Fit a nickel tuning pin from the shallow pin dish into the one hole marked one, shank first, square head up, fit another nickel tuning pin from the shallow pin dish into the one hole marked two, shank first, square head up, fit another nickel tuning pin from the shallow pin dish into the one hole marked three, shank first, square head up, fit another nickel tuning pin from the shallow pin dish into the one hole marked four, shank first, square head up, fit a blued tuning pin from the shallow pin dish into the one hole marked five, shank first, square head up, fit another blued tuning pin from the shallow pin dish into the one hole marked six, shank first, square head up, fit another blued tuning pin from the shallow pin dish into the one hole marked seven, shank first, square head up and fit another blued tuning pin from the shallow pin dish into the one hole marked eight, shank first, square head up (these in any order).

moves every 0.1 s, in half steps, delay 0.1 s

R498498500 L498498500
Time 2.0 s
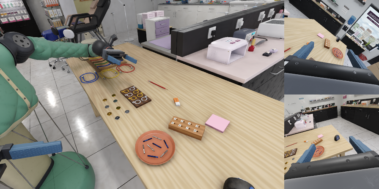C535 R463554281593522528530492405110e334633231 L479570424574519436443468424110e382593566

hold
L498496498
L495496497500502500500
L495498495502502502500
L495498493502504502500e514486498
L494496489502504502500e518482497
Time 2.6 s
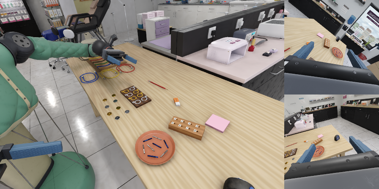C535 R463554281593523528530492405110e334633231 L478570423574520435443468425110e383593566

L494498489504504501500e518480499
L492498487505506503500e518478499
L492498487505506503500e518472501
L492496487505506503500e520472499
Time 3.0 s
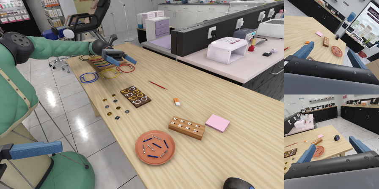C535 R463554281593523528530492405110e334633231 L478570421571523434441469426110e385588567

L492498487505506503500e520472499
L492498489507508505500e518468501
L491500491507508505500e516464501
L491500493507506505500e516464501
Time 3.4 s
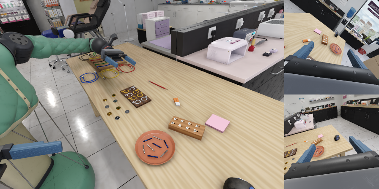C535 R463554281593523528530492405110e334633231 L477570418567528431438470427110e388581568

L491500495507504505500e515462504
L491498497507504505500e514464500
L492500499505506505500e510462500
L492502501505504507500e509466503
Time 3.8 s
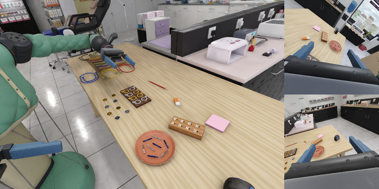C535 R463554281593522528530492405110e334633231 L475571417564533431437471428110e390573569

L492500503507504505500e508470501
L493500505507504505500e506470501
L495500507505502505500e505470503
L495498507505502505500e505470503
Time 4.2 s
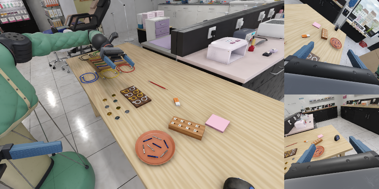C535 R463554281593522528530492405110e334633231 L474572417560539430436471429110e391565570

L495498507
L495498507503500504500e501480504
L495500507503500504500e502480502
L495498507503500504500e502482502
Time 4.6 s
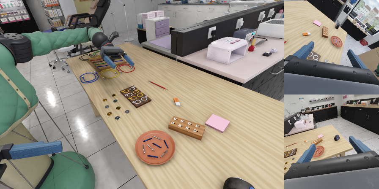C535 R463554281593523528530492405110e334633231 L474572419558542431436471429110e390560571

Le504492499
L496496503502500502500
hold
L498498502
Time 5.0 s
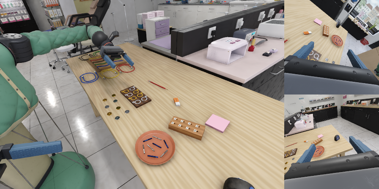C535 R463554281593522528530492405110e334633231 L473572420558544431437471428110e389557572

L498498500
hold
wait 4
L496496501
L496494499
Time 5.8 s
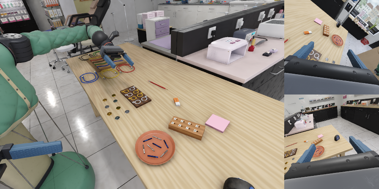C535 R463554281593522528530492405110e334633231 L473572420557545431437471428110e389557572

hold
hold
L498498500
L498498500500502500460
L501500492503502504460
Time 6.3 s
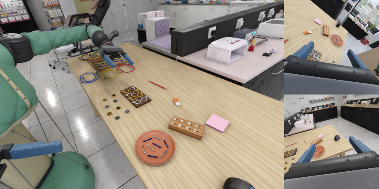C535 R463554281593523528530492405110e334633231 L473572420557545431437471428110e389556572

L503504481507504505460
L508512462514506510460
L516518447521510515460
R498498498 L520524432527512518460
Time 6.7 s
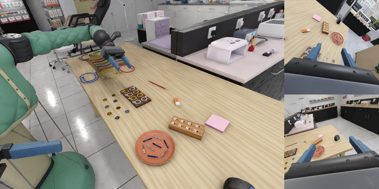C535 R463554281593523528530492405110e334633231 L475574414552553433436472429056e396557568

L522528424531512519471
L520534420534512521500e620488400
L520538422534512523500
L522540422534512523500
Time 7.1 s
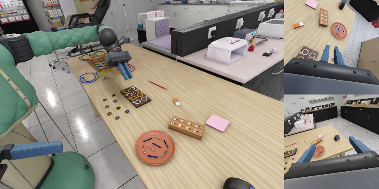C535 R463554281593523528530492405110e334633231 L480581399537573443433478429016e418556552

R496496501 L522546422534512521500
R498496502 L522546424533510519500
L522550422534510521500
L522550424534510521500
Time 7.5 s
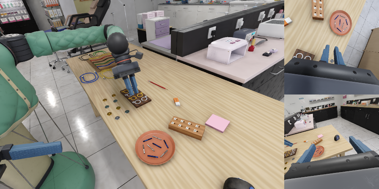C535 R463554281593523528530492405110e334633231 L485592382519590460430484430016e439554528

L522552424534510521500e571490357
L522550424535508519500
L522548424533508519500
R496496503 L522548424533506519500
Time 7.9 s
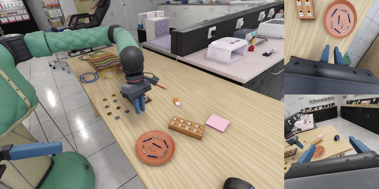C535 R463554281593523528530492405110e334633231 L491603365502599484427490432016e454551499

L522546424535506519500
L523542426535506517500
L522538432531504515500e516506342
L517534443526504514500e506510359
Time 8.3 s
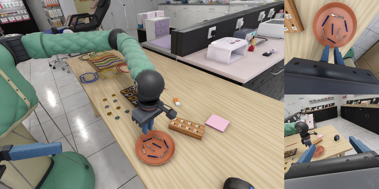C535 R463554281593523528530492405110e334633231 L496613349487599509425496434016e462552468

L512530458520504509500e499512393
L507526479511502504500
L503520491
R499494504 L500512500
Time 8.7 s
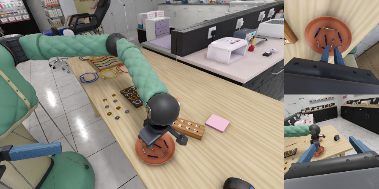C535 R463554281593522528530492405110e334633230 L499620341481596521424499435016e463553447

L498508502
L498502502
L498500500
hold
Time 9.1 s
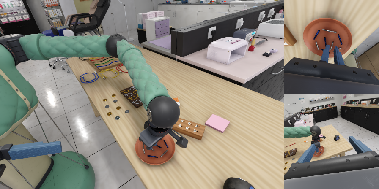C535 R463554281593522528530492405110e334633230 L499622340481596521424499435016e463554446

hold
R496496503
hold
R498496502
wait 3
L498496502
L499496504
hold
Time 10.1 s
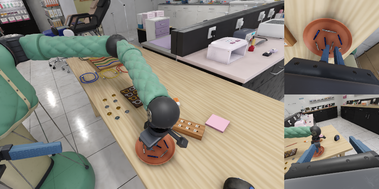C535 R463554281593522528530492405110e334633230 L499622340481596521424499435016e463554446

hold
hold
L498500502502500500497
L498504500
L496508501
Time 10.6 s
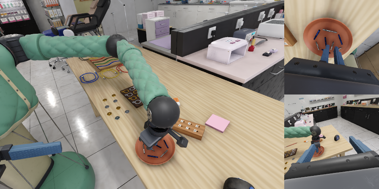C535 R463554281593522528530492405110e334633230 L499622341481596522424500435016e463554446

L496508501
L498508502
L498508502
L498506502
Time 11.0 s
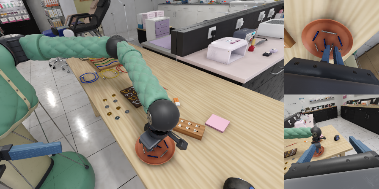C535 R463554281593522528530492405110e334633230 L499624340481596522424500435013e463556446

L498502502
L498500502
L496502503
hold
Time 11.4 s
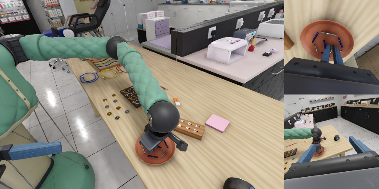C535 R463554281593522528530492405110e334633230 L499626340481596522424500435013e462557446

L498500502
L498502502
L498496502
hold
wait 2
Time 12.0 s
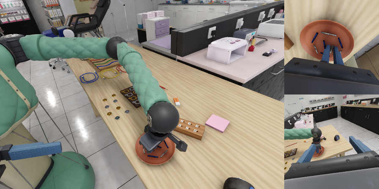C535 R463554281593522528530492405110e334633230 L498626340481596522424500435013e462557446

hold
hold
L498498502500500500487
hold
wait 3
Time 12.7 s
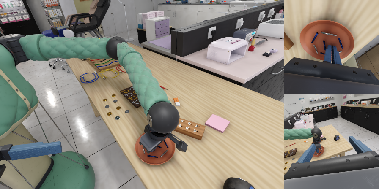C535 R463554281593522528530492405110e334633230 L498626341481596522424500435004e462557446

hold
L498486500
L498472502498498498500
L505452503495494497500
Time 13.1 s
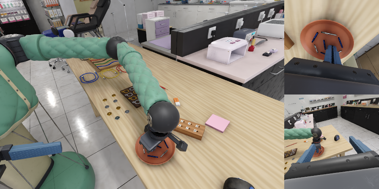C535 R463554281593522528530492405110e334633230 L498625340481596522424500435004e462557446

L511442506493490493500
L522436511486480486500
L533442515478470477500e501482548
L544458520473462470500e499486561
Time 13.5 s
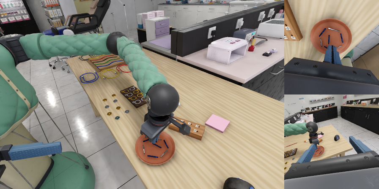C535 R463554281593522528530492405110e334633230 L502614342487598513432500427004e463552451

Re503502504 L549472519472458464500e498494563
L552486520473456460500e496504555
L551496518477456457500e495504547
Re508502501 L552496520481456456500e497500533
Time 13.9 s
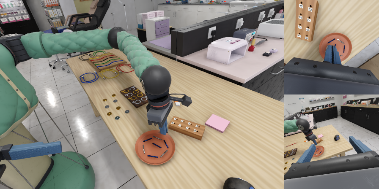C535 R463554281593522528530492405110e334633231 L513609345513599494457500410004e462549466

L552498520487456454500
L552494520491456453500
L552496520492456451500
L552496522497456452500
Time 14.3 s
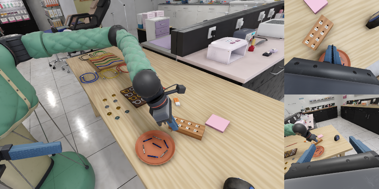C535 R463554281593522528530492405110e334633230 L524609349547588495488500401004e461548473

L552496522500456451500
L552496522506454450500
L550496521511456452500
L550496521513456453500
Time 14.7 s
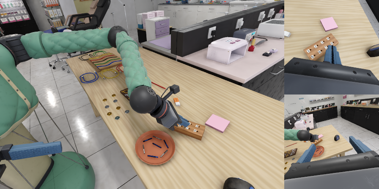C535 R463554281593522528530492405110e334633230 L535609354573567515521500402004e462548467

L550496523517454455500
L546498521518458459500
L537500516519464467500
L526508514514474475500
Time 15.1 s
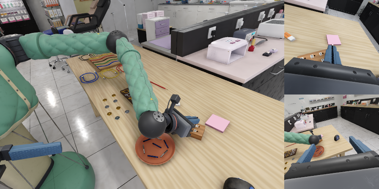C535 R463554281593522528530492405110e334633230 L546609358580540545549500413004e463551451

L514514510510484486500
L505516507505492493500
L499512504
L496506503
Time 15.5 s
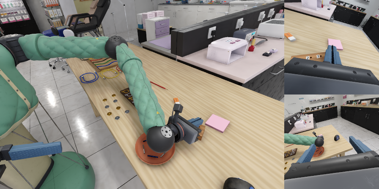C535 R463554281593522528530492405110e335633230 L549612359578529555558500418004e462555441

hold
hold
hold
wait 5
L499496504
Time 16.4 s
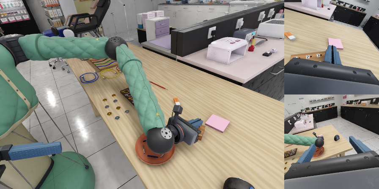C535 R463554281593522528530492405110e334633230 L549613359578529555558500418004e462556441

hold
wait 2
L498498502
L499502504
L497504505
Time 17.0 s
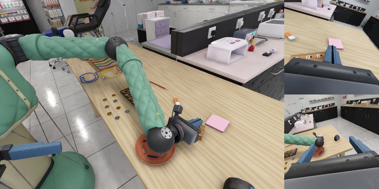C535 R463554281593522528530492405110e335633230 L549613359578529555558500418004e462556441

L496504503
L498502502
L498502502
L498502502
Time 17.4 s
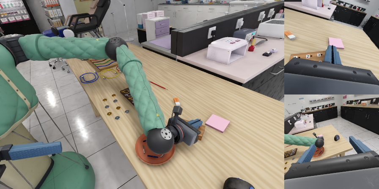C535 R463554281593522528530492405110e334633230 L549615359578529555558500418004e462556441

L498506502
L498510502e499514478
L498498502500500500500e498510486
hold
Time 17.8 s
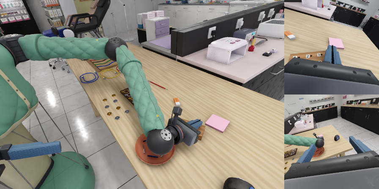C535 R463553281593522528530492405110e335633230 L549615359578528555558500418004e462556440

hold
hold
hold
hold
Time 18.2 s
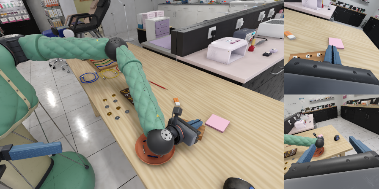C535 R463554281593522528530492405110e335633230 L549615359578528555558500418004e462557440

hold
L496496503
L496492503
L498490500
L498492498
L496498499
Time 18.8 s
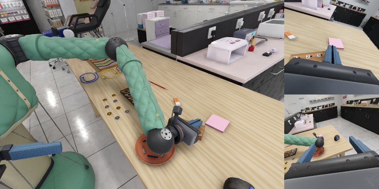C535 R463554281593522528530492405110e335633230 L549614359578529555558500418004e462556441

hold
L498502502
L498502502
L498504502
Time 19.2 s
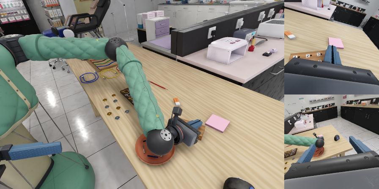C535 R463554281593522528530492405110e335633230 L549615359578529555558500418004e462556440

L498506502
L498510502
L498508502
L498504502
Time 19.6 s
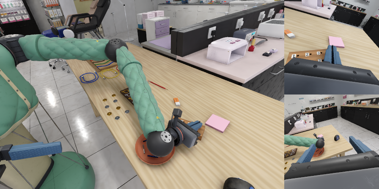C535 R463554281593522528530492405110e335633230 L549617359578529555558500418004e462558440

L498502502
L498502502
L498502502
L498502502
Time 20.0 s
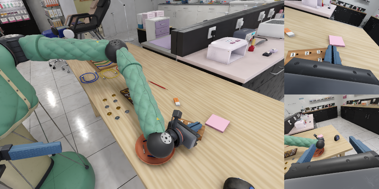C535 R463554281593522528530492405110e335633230 L549618359578529555558500418004e462559440

hold
hold
L498496502500500502510
L498496502500500502509
hold
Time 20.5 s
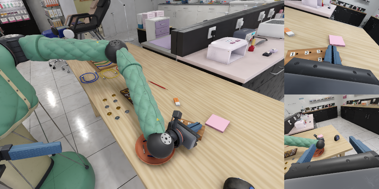C535 R463554281593522528530492405110e335633230 L549619359578529555558500418004e462559439

hold
hold
hold
hold
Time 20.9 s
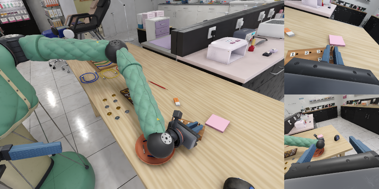C535 R463554281593522528530492405110e335633230 L549619359578529555558501418013e462559439

hold
hold
hold
hold
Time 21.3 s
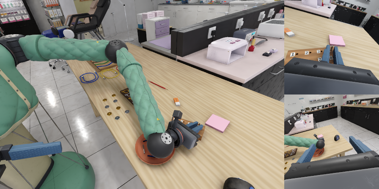C535 R463554281593522528530492405110e335633230 L549619359578529555558501418013e462559440

hold
L498486502
L496476503498500500500
L492464501496504503500
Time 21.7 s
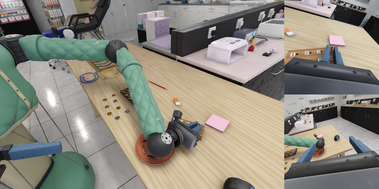C535 R463554281593522528530492405110e335633230 L549618359578529555558501418013e462559440

L486462500493508509503
L476472500487518520500
L465484497483526531500
L457492499480534542500
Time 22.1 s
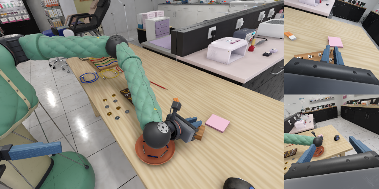C535 R463554281593522528530492405110e335633230 L546612358579537548552500415016e463554447

L450496494479538548500e498490579
L448498494482540551500e495498574
L446498492486542553500e494506564
L446500494488542554500e494508552
